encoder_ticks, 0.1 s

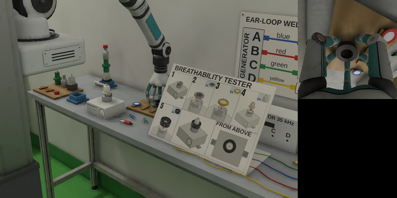R joints -7 78 63 0 39 -146, 695 75 29, 0 0 -100, -89 47 0, 69, tips 0 -43 146, 41 -13 147, 25 35 146, -25 34 146, -41 -14 146. Torso joints 871. Camera -411 -922 624, 67 65 -36, 70 -72 0
1972,2938,2763,2049,2493,391,69,0,-43,146,41,-13,147,25,35,146,-25,34,146,-41,-14,146,871

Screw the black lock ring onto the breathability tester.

1971,2937,2765,2049,2492,391,67,0,-40,147,38,-13,147,24,33,147,-23,33,147,-38,-12,147,871
